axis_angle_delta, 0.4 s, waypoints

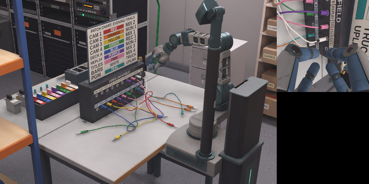R 549 -200 1107, 67 3 -74, 55 -69 47, 26, tips 0 -23 158, 23 0 158, 0 22 157, -23 0 157. Base. Camera -863 1605 2016, 58 -69 -43, -77 -64 0

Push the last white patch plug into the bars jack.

position: 5.9 1.0 -5.8; rotation: 0.03 -1.00 -0.01 15.1; gripper: 2.6; thumb: 0.0 0.0 0.0; index: 0.0 0.0 0.0; middle: 0.0 0.0 0.0; ring: -0.1 0.0 0.1
base: 0.0 0.0 0.0
